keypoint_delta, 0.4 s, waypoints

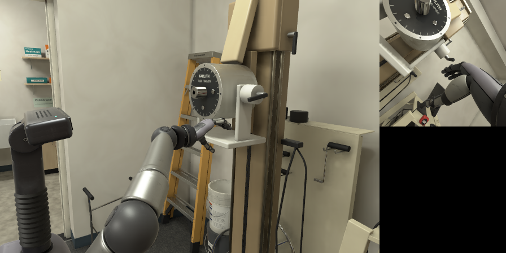R 93 190 817, 68 58 45, 48 -82 32, 72, tips 12 -3 104, 17 82 105, 3 82 105, -10 82 102. Camera 1556, 0 18 98, 100 -1 0

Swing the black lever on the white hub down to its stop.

R499400500499504498503497501t500500500m500500500r500500500
